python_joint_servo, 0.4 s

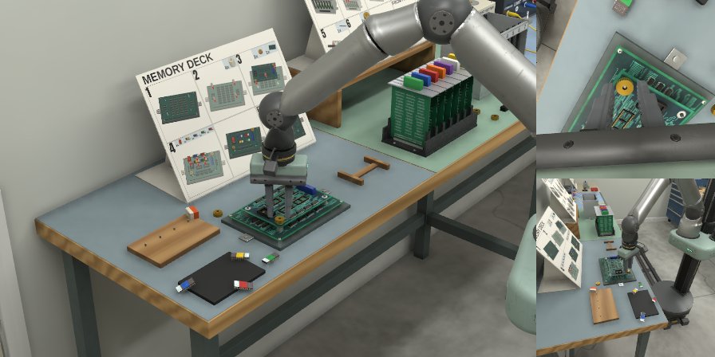R joints -7 42 4 89 -3 49 -95, 613 97 62, 0 0 -100, 95 30 1, 24. Torso joints 506. Base. Camera -7 1537 1004, 36 -80 -48, -92 -40 -2
arm.servo_j([-0.119, 0.738, 0.070, 1.547, -0.058, 0.854, -1.667])
arm.gripper.move(0.024)
torso.move(0.506)
base.move(0.000, 0.000, 0.000)

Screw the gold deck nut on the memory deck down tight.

arm.servo_j([0.019, 0.763, 0.272, 1.546, -0.241, 0.866, -2.429])
